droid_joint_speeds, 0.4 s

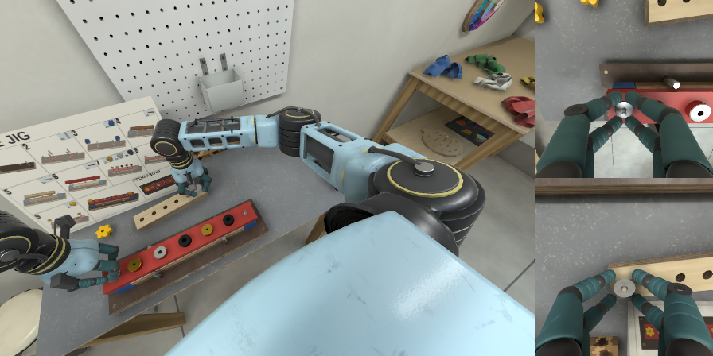R joints 67 23 -78 80 68 -89 -23, 512 -83 41, 0 0 -100, 20 98 0, 19, tips 18 -18 131, 19 18 131, -19 18 131, -19 -18 131. L joints 110 51 -122 121 -88 70 -37, 401 187 102, 0 0 -100, -22 -98 0, 3, tips 19 9 131, 19 -10 131, -19 -9 131, -19 9 131. Torso joints 689. Base. Camera 109 -46 578, 43 -37 -82, -64 -76 0

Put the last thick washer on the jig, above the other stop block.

[0.00, 0.00, 0.00, 0.00, 0.00, 0.00, 0.00, 0.94, 0.000, 0.017, 0.002, 0.000, -0.013, 0.000, 0.000, -0.013, 0.000, 0.000, 0.012, 0.001, 0.00, 0.00, 0.00, 0.00, 0.00, 0.00, 0.00, 0.98, 0.000, 0.000, 0.000, 0.000, 0.000, 0.000, 0.000, 0.000, 0.000, 0.000, 0.000, 0.000, 0.000, 0.000, 0.000, 0.000]
